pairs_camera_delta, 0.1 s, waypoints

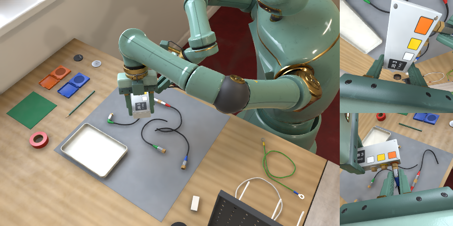R -38 -84 976, -64 54 54, -15 -78 61, 13. L -88 -10 917, 5 83 56, 99 -11 7, 55. Camera 885, 0 -60 -80

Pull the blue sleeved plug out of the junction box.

R: position x=+18 y=-2 z=+1 rotation rx=+0.1 ry=+0.3 rz=-0.4 grip=-13 | L: position x=-2 y=+0 z=-2 rotation rx=+0.0 ry=-1.5 rz=-0.8 grip=-10
